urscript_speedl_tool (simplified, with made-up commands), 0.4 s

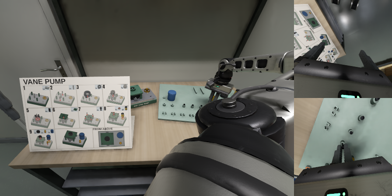R 372 367 473, 0 100 0, -65 0 76, 9. L -309 149 105, 0 100 0, -61 0 -79, 110. Base. Head -52 36. Camera 437, 0 59 81, 100 0 0

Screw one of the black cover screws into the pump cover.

right: speedl(in_tool([0.159, 0.165, -0.059, 0.00, 0.01, -0.84]), a=5)
right: rq_move(254)
left: speedl(in_tool([0.000, 0.000, 0.000, 0.00, 0.00, 0.00]), a=5)
left: rq_move(0)
set_base([0.000, 0.000, 0.000])
set_head([0.00, 0.00])
